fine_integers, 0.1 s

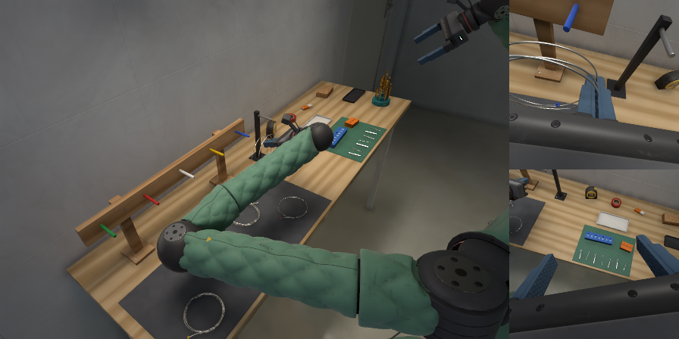R 629 -289 422, 61 44 -66, 73 -64 25, 110. L 770 201 159, 81 38 -44, 42 -91 -1, 1. Base. Camera -8 648 763, 70 -35 -62, -48 -88 -5
62918,-28934,42200,-24428,-12725,-12388,11000,77025,20072,15868,-24211,-5318,-15163,107,0,0,0

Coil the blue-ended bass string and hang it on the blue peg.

62870,-28859,42219,-24439,-12747,-12369,11000,78358,19371,15801,-24300,-5307,-15126,0,8,2,0
